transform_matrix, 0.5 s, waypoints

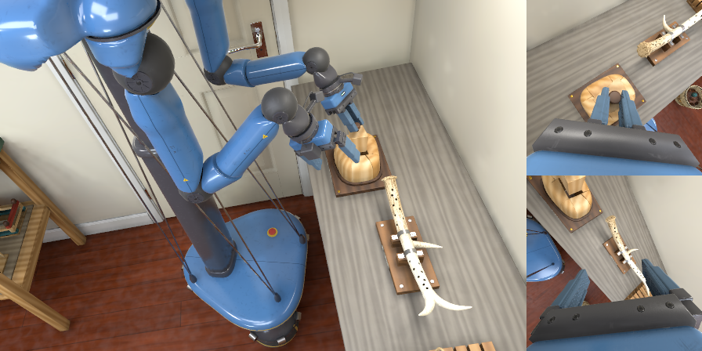R 413 -150 333, 47 10 -88, 88 -15 46, 94. L 452 103 192, 48 -29 -83, -50 -86 1, 21. Base. Camera 480 -820 1130, -23 60 -77, 97 15 -17
right matrix: 0.088 0.876 0.473 0.413 0.983 -0.152 0.099 -0.150 0.158 0.457 -0.875 0.333; gripper: 0.094
left matrix: 0.716 -0.505 0.483 0.452 -0.415 -0.863 -0.287 0.103 0.562 0.005 -0.827 0.192; gripper: 0.021
base: 0.000 0.000 0.000

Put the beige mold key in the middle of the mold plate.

right matrix: 0.088 0.877 0.472 0.414 0.983 -0.152 0.100 -0.150 0.159 0.455 -0.876 0.333
left matrix: 0.713 -0.497 0.495 0.452 -0.409 -0.868 -0.283 0.103 0.570 -0.001 -0.822 0.136; gripper: 0.001
